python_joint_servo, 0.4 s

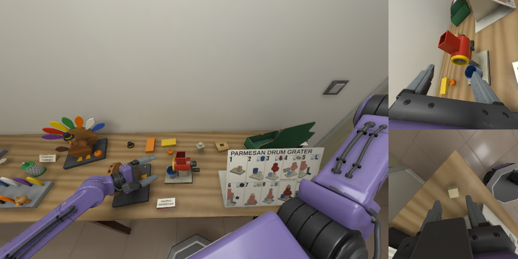R joints 148 52 -80 89 50 -50 46, 82 -726 938, 0 0 -100, -57 82 0, 54. L joints 44 60 116 125 -83 -30 96, 447 25 1038, 29 -87 -39, -53 20 -83, 80. Torso joints 829. Base. Camera 125 -31 1548, 65 -27 -71, -38 -92 0
right.servo_j([2.580, 0.900, -1.398, 1.546, 0.878, -0.872, 0.800])
right.gripper.move(0.054)
left.servo_j([0.768, 1.042, 2.028, 2.182, -1.453, -0.526, 1.676])
left.gripper.move(0.080)
torso.move(0.829)
base.move(0.000, 0.000, 0.000)

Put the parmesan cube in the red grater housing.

right.servo_j([2.537, 1.006, -1.316, 1.497, 0.851, -0.782, 0.775])
left.servo_j([0.767, 1.043, 2.028, 2.182, -1.451, -0.525, 1.674])
